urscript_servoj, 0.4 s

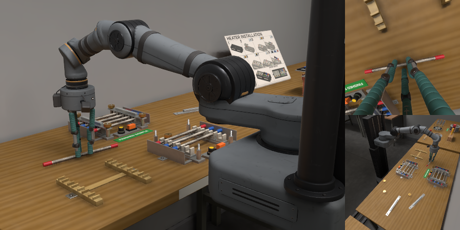R joints -14 10 68 45 -23 80 -41, 717 76 22, -1 0 -100, -38 93 1, 32. Torso joints 740. Base. Camera -301 732 487, 66 -69 -29, -72 -69 -1
servoj([-0.2526, 0.1831, 1.1833, 0.7787, -0.3942, 1.4013, -0.7164])
rq_move(192)
set_torso([0.740])
set_base([0.000, 0.000, 0.0000])

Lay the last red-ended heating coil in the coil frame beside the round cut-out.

servoj([-0.2560, 0.1871, 1.1927, 0.7847, -0.3869, 1.3803, -0.7102])
set_base([0.000, 0.000, -0.0001])
